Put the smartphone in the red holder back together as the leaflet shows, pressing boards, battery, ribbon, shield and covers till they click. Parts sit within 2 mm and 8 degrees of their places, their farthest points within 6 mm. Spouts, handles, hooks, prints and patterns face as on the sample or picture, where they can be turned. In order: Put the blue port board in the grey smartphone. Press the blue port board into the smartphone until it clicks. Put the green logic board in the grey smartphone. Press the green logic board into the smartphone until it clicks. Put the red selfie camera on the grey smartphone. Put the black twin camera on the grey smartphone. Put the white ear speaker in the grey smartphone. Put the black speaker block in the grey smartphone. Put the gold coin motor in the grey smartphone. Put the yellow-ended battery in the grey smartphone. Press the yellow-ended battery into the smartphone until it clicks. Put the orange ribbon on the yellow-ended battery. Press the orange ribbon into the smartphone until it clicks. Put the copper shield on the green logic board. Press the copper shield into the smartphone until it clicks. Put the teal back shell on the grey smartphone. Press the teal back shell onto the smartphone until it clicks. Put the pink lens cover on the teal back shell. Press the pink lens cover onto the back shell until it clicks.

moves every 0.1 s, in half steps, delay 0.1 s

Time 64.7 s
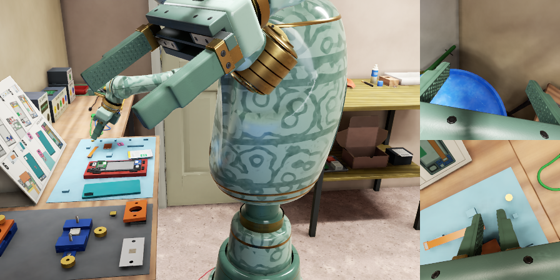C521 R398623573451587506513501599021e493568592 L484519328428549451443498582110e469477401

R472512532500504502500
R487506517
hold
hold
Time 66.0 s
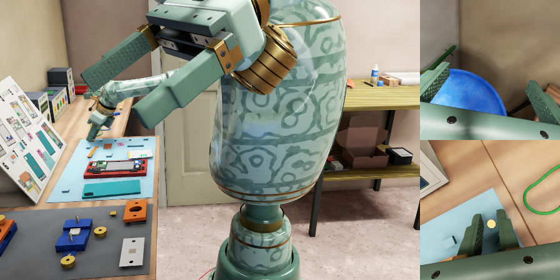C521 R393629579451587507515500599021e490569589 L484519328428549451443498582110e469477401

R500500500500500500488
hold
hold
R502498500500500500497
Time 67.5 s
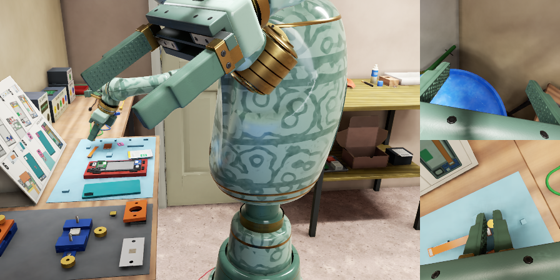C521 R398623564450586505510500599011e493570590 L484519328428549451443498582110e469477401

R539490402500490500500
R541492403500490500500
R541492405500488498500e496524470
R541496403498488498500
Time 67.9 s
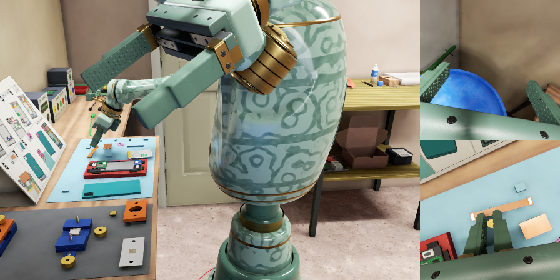C521 R408620542450587501501500600011e492574585 L484519328428549451443498582110e469477401

R539498404498490500500
R539500406500490500500
R536502412500490500500
R534506420500492500500
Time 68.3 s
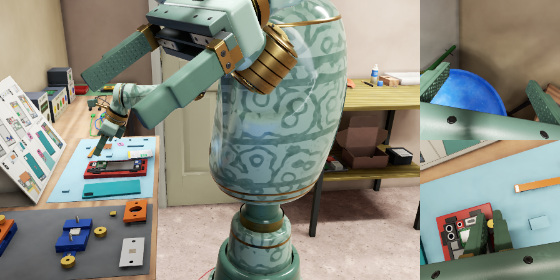C521 R416620522450587497493500600011e490579577 L484519328428549451443498582110e469477401

R526508438500492500500
R519508457
R509504479
hold
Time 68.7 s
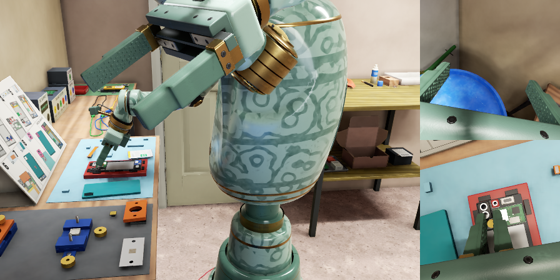C521 R420622510450587495489500599011e490582572 L484519328428549451443498582110e469477401

R500500500
hold
R500500500
R500506500
R500512500
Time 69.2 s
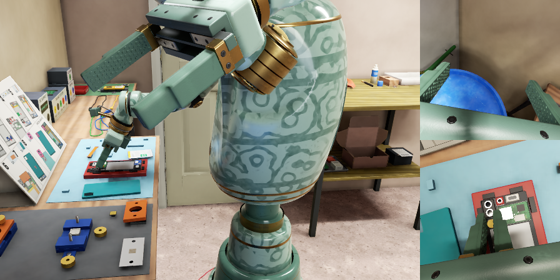C521 R420622509450587495489500599011e490582571 L484519328428549451443498582110e469477401

R500510500
R500504500498498500506
hold
R502500502500500500500
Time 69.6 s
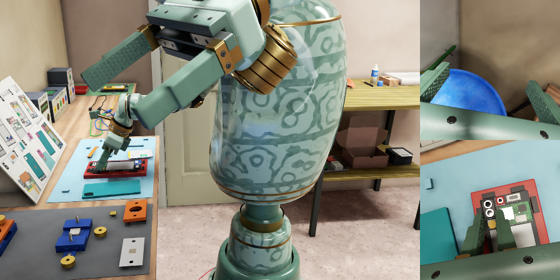C521 R420624509451587494488500599017e490582572 L484519328428549451443498582110e469477401

R502500500
hold
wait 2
R500492500
R502482504
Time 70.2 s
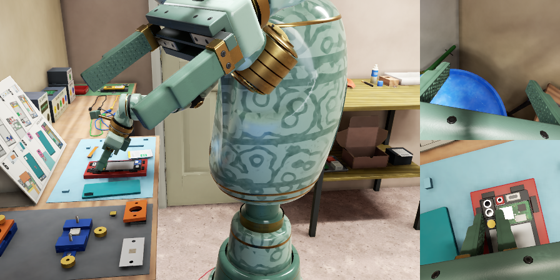C521 R421624509451587494489500599017e490582571 L484519328428549451443498582110e469477401

R514478523500498500500
R529480544500496500540
R545484567500494500540e543486569
R555490582500492500540
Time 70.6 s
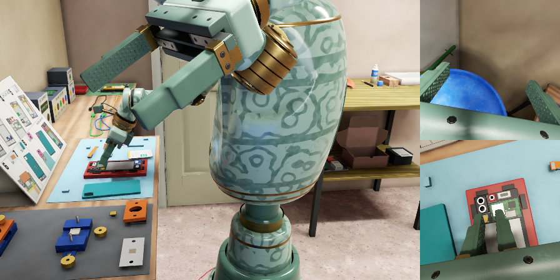C521 R424620515451587493487500599044e495580581 L484519327428549451443498582110e469477401

R558498586500490500500
R556506586500490498500
R553514580500492498500
R547516569500494500500
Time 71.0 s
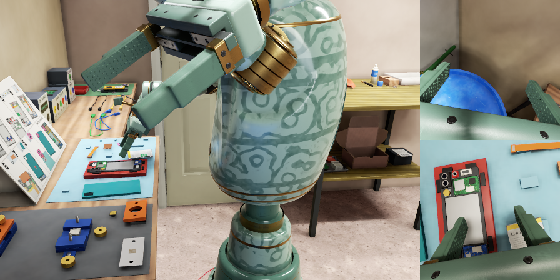C521 R435620531451587490481500598068e505574595 L484519328428549451443498582110e469477401

R536518553500494500500
R525518538
R513512521
hold
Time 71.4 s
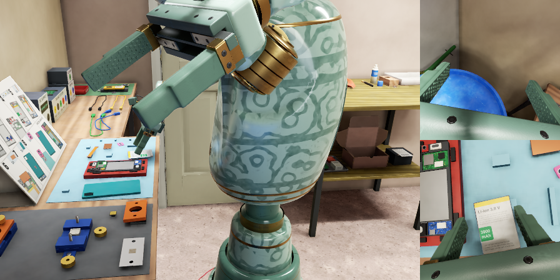C521 R443624544452587488477500597068e517565606 L484519328428549451443498582110e469477401

hold
hold
R500510500
R500520498
R500516498
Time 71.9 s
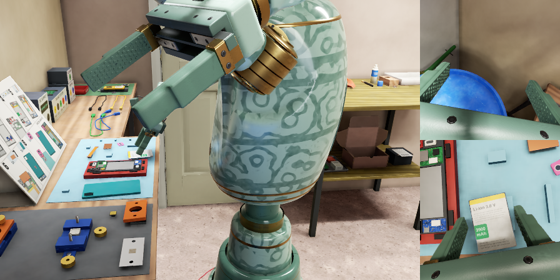C521 R444625544452587488477500597068e517566605 L484519328428549451443498582110e469477401

R500508500
R500502500
R500500500
R500498500500500500484
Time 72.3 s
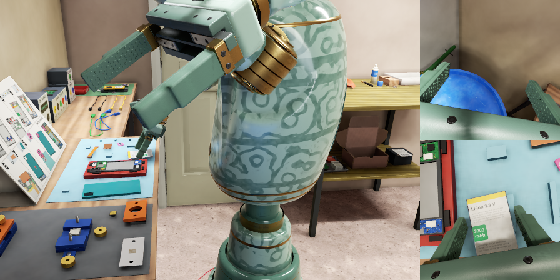C521 R443627544452587488477500597068e517567605 L484519328428549451443498582110e469477401

hold
hold
hold
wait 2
R500492500500500500490
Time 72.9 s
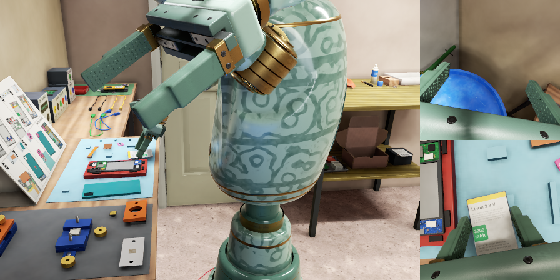C521 R443627544452587488477500597059e517567605 L484519328428549451443498582110e469477401

R500482496
R491472479500502500500
R483466457500506500500
R473468432500508500500
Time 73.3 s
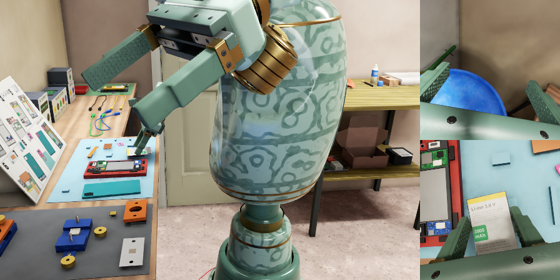C521 R442622540452587489479501598058e513568603 L484518328428549451443498582110e469477401

R466476415500510500500e441560426
R464490413500512500500
R469500422500510500500
R478510440500508500500
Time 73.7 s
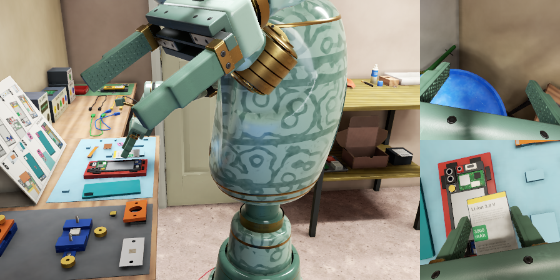C521 R435619524451587492486501599058e504578591 L484519328428549451443498582110e469477401

R485516459
R493512479500502502500
hold
hold
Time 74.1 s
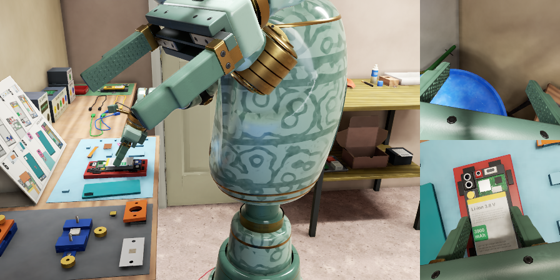C521 R432622517451587494488500599058e498582581 L484519328428549451443498582110e469477401

hold
R500508500
R502516500500502500500
R502512500
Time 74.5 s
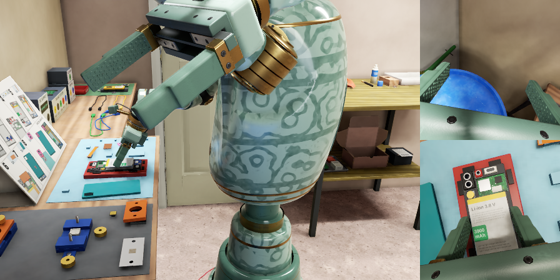C521 R432623517451587494488500599058e499583581 L484519328428549451443498582110e469477401

R502506500500500500510
R500502500500500500506
hold
hold
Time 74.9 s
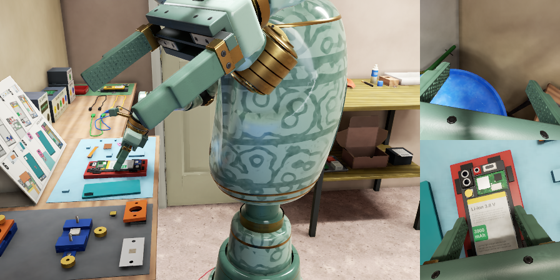C521 R432624517451587494489500599068e499583581 L484519328428549451443498582110e469477401

hold
hold
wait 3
R500492500
R498486500500500500469
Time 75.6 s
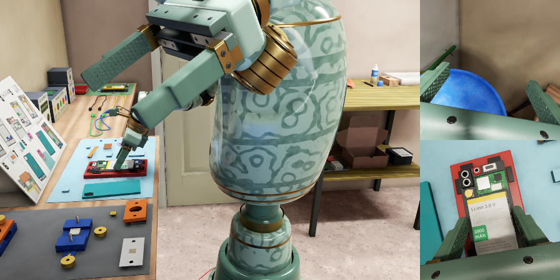C521 R432624517451587494489500599064e499583581 L484519328428549451443498582110e469477401

R498488500
hold
R502498500
R502500500
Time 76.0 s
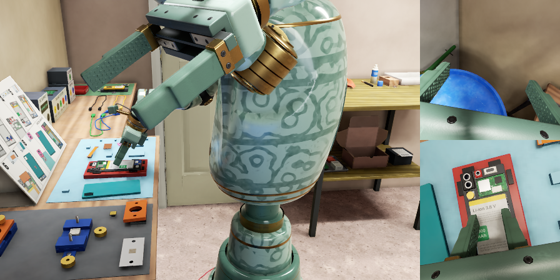C521 R432622517451587494489500599033e498583581 L484519328428549451443498582110e469477401

R502506502
R500512500
R500518500
R502520500
R502522500
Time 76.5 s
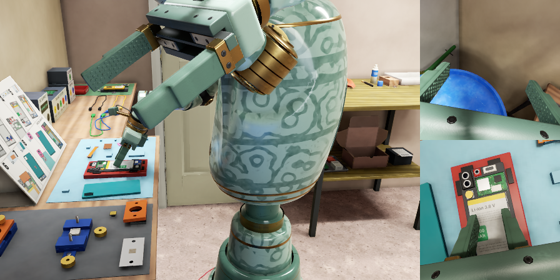C521 R432624517450586494489500599033e499583581 L484518328428549451443498582110e469477401

hold
hold
R502502500
R500488502500502496500
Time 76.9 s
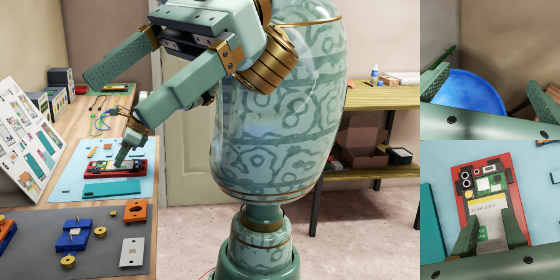C521 R432624517450586495489500599033e499583581 L484519328428549451443498582110e469477401

R489480509500512496500
R483482519500526496500
R478488527500534494500
R474492530500538494500
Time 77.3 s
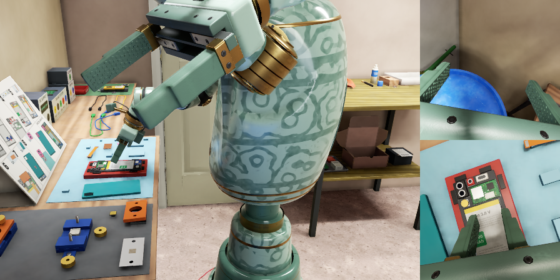C521 R430621519452588501502500600033e497583579 L484519328428549451443498582110e469477401

R472494530498538494500
R474496530498538496500
R476498530500538496500e488508473
R476498530498538496500e488508471
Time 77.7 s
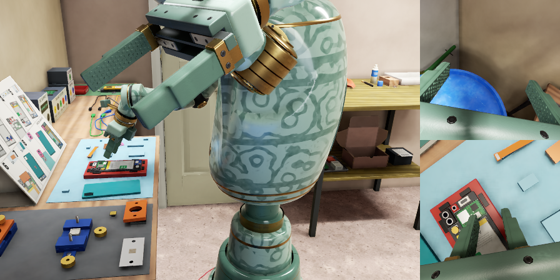C521 R424620526458590512529501596033e494583575 L484519328428549451443498582110e469477401

R476500530498538496500
R476500530498538496500
R476500530498540496500
R476500530498540496500
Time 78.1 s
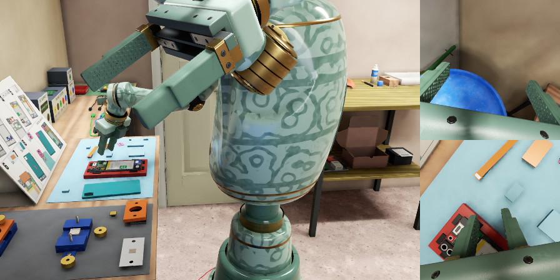C521 R419620532466592522555500584033e491584569 L484519328428549451443498582110e469477401

R476502530496538496500
R476502530496538496500
R478504531496538498500
R478504529496538498488
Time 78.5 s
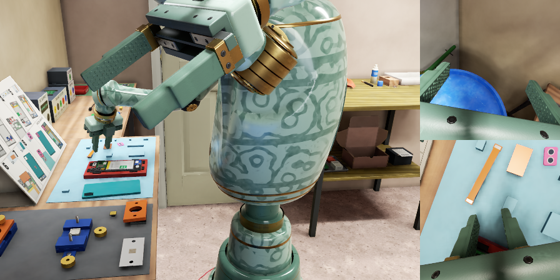C521 R414621539477593528577500564033e486583564 L484519328428549451443498582110e469477401

R478504531496538498500
R478504529496538498500
R478506531494538498500
R478508529494538500500
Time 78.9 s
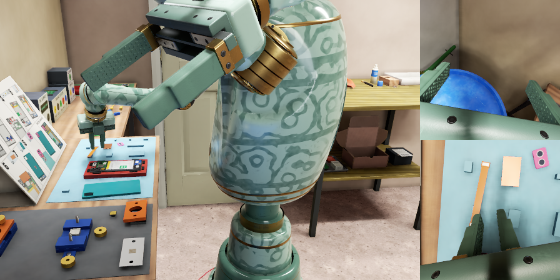C521 R409622545487595530591500540021e482581561 L484519328428549451443498582110e469477401

R476508528496538500500
R478508529496538500500
R480510525494534500500
R485510521496526500500
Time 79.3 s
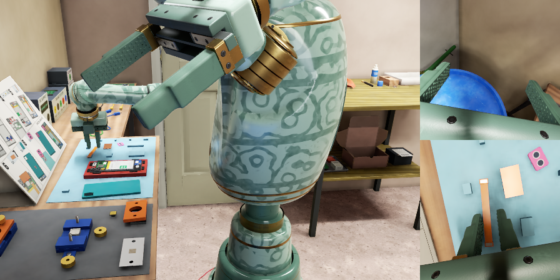C521 R404625551496596528599500513021e476576557 L484519328428549451443498582110e469477401

R491506511498514502500
R498502504500506502500
hold
hold
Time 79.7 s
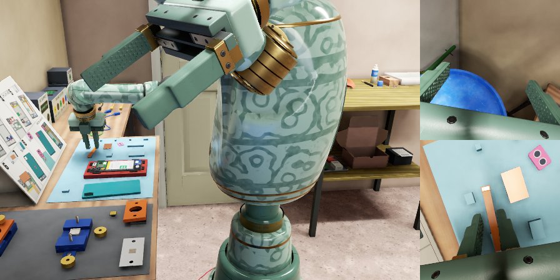C521 R403626553499596527600500503021e474574556 L484519328428549451443498582110e469477401

R502510498
R504520498
R502516498
R500506498
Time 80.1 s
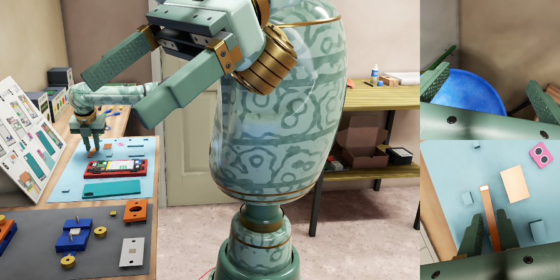C521 R403629553499596528600500504021e474574556 L484519328428549451443498582110e469477401

R500502498
hold
hold
R502498502500500500487
hold
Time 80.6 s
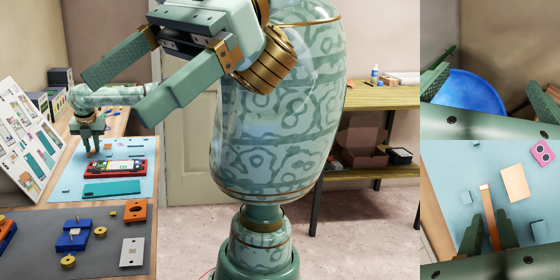C521 R403629553499596528600500504021e474574556 L484519328428549451443498582110e469477401

R500500500
hold
hold
R500500500500500500496
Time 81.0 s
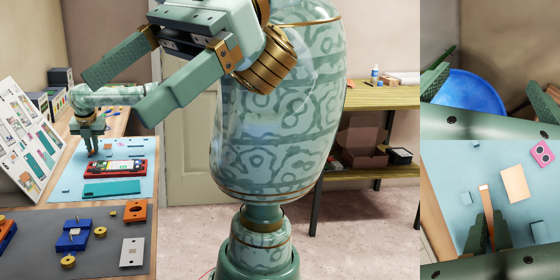C521 R403629553499596528600500504012e474574556 L484519328428549451443498582110e469477401

hold
hold
R502492500
R502484498500498500500
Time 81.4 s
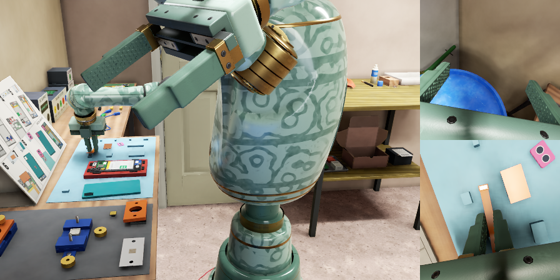C521 R403629553499596528600500504012e474574556 L484519328428549451443498582110e469477401

R509480491500488500500
R517482483502474500500
R521486479502466500500
R522488477502462500500
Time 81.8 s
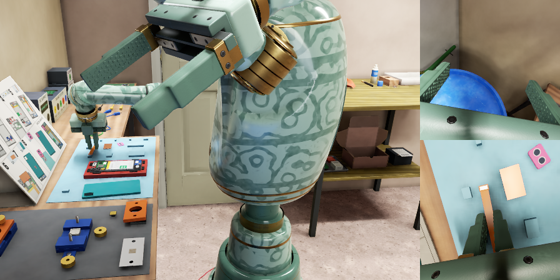C521 R405626551496596528599501513012e476576557 L484519328428549451443498582110e469477401

R524490476502462500500
R526492476502462500500
R524492476502462500500
R524492474502460500500
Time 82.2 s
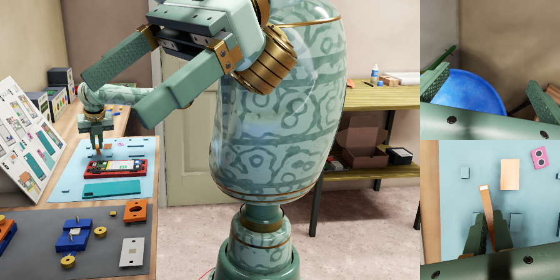C521 R410623545486595527590501543012e483582562 L484519328428549451443498582110e469477401

R524494476502462500500
R522494475502462500500
R524494474502462500500
R524494474500462500500
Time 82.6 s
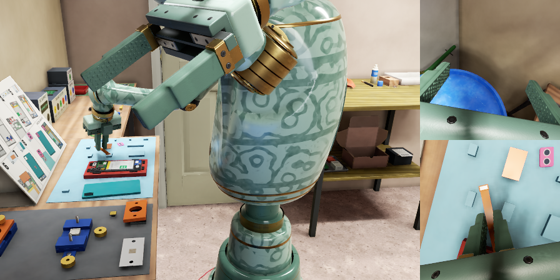C521 R414622541480595524577500564012e486583565 L484519328428549451443498582110e469477401

R526496474500462500500
R524496474500462502500
R524498474502460502500
R526498474502460500500
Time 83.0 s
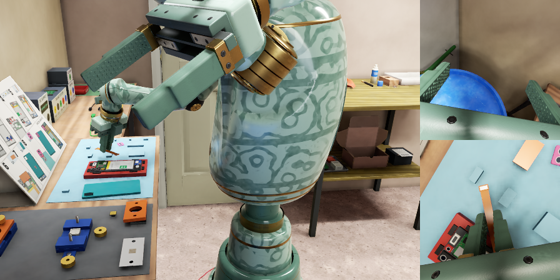C521 R420621534472594517553501585012e491584570 L484519328428549451443498582110e469477401

R526498476500462500500
R526500474500462502500
R526502474500462502500
R526500474500462502500
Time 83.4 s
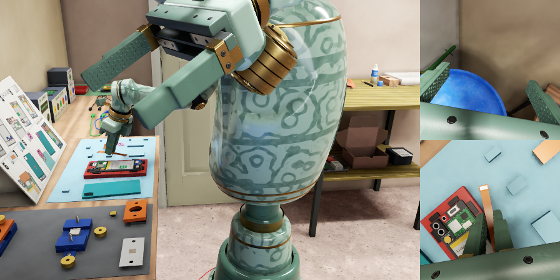C521 R424621529468594510530500596012e494584573 L484519328428549451443498582110e469477401

R526502474500462502500
R526504474500462502500
R524504478500466502500
R519506481500472500500
